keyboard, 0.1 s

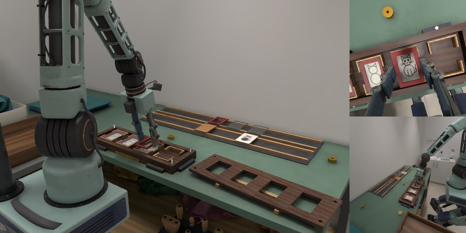R -107 449 1005, 13 98 17, 79 1 -61, 55. Base. Camera 512, -1 35 94, 100 3 0

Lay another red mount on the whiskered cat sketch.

> f2 x8
